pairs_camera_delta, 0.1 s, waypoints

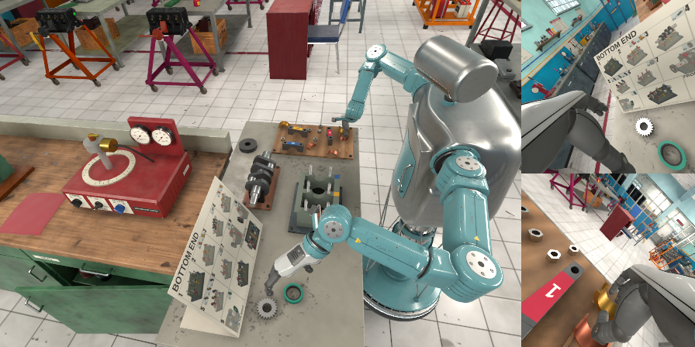R 418 -208 1504, 8 72 69, 12 -70 71, 21, tips 17 22 106, 17 72 108, 6 43 74. L 75 272 775, 7 71 70, 91 -33 24, 96, tips 15 12 123, 21 -106 124, 4 -106 125. Base. Camera 938, -7 -71 -70

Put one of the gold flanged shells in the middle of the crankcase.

R: position x=+1 y=+8 z=+8 rotation rx=+0.0 ry=-0.1 rz=+0.0 grip=-7 thumb thumb_x=+0 thumb_y=+5 thumb_z=+0 index index_x=+0 index_y=-5 index_z=+0 middle middle_x=+0 middle_y=+0 middle_z=+0 | L: position x=+0 y=+0 z=+0 rotation rx=+0.0 ry=+0.1 rz=+0.1 | base forward=+0 left=+0 turn_left=+0.0
